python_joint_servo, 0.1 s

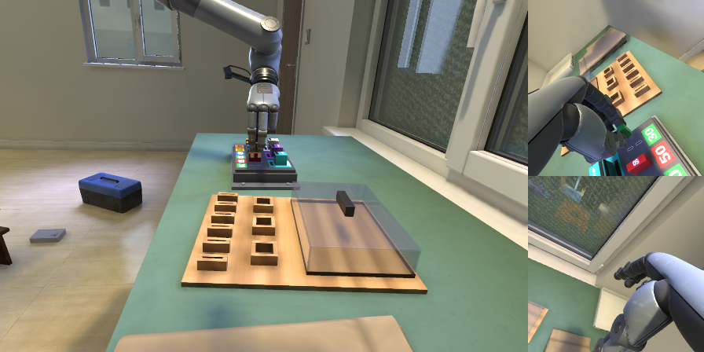R joints 104 48 -56 93 -102 99 -115, 505 20 1368, 0 0 -100, 100 0 0, 96, tips 17 -13 122, 29 106 124, 6 107 125, -18 107 121. L joints -10 75 -14 95 120 -63 -93, 377 414 878, 1 -11 -99, -20 97 -11, 2, tips 16 -39 122, 24 -58 124, 6 -57 124, -13 -42 57. Torso joints 773. Camera 476 -239 1054, -11 93 -36, 99 13 5
right.servo_j([1.814, 0.845, -0.982, 1.627, -1.787, 1.735, -2.012])
right.gripper.move(0.096)
right.move_thumb(0.017, -0.013, 0.122)
right.move_index(0.029, 0.106, 0.124)
right.move_middle(0.006, 0.107, 0.125)
right.move_ring(-0.018, 0.107, 0.121)
left.servo_j([-0.169, 1.314, -0.244, 1.655, 2.095, -1.108, -1.617])
left.gripper.move(0.002)
left.move_thumb(0.016, -0.039, 0.122)
left.move_index(0.024, -0.058, 0.124)
left.move_middle(0.006, -0.057, 0.124)
left.move_ring(-0.013, -0.042, 0.057)
torso.move(0.773)

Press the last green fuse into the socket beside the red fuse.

left.servo_j([-0.145, 1.279, -0.266, 1.620, 2.076, -1.122, -1.639])
left.gripper.move(0.000)
left.move_thumb(0.026, -0.084, 0.091)
left.move_index(0.022, -0.033, 0.111)
left.move_middle(0.006, -0.032, 0.109)
left.move_ring(-0.013, -0.041, 0.058)
